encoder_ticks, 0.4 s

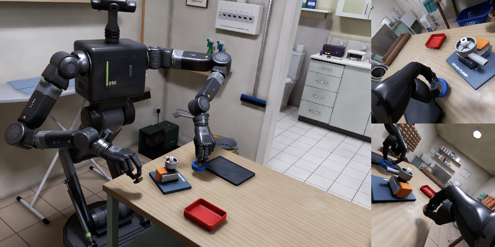R joints 2 38 -17 121 34 -35 4, 458 -165 879, 46 27 -85, 74 42 53, 5, tips 15 36 124, 24 56 125, 6 57 125, -10 43 56, -22 42 51. L joints 95 42 -117 109 47 -44 67, 489 128 874, 0 0 -100, -92 39 0, 19, tips 15 -30 124, 24 -64 125, 6 -64 125, -9 -40 59, -21 -40 53. Torso joints 309. Base. Camera 1329 -766 1541, -67 63 -39, 66 75 9
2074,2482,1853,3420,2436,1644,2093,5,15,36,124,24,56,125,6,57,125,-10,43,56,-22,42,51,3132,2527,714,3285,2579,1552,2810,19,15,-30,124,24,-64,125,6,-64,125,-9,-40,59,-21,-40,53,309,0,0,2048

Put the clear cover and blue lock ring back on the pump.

2073,2481,1854,3419,2437,1645,2091,0,16,45,121,22,49,123,6,53,124,-10,42,56,-22,42,51,3256,2471,745,3323,2728,1479,2796,4,16,-41,121,23,-59,124,6,-59,123,-10,-42,56,-21,-42,51,309,0,0,2048
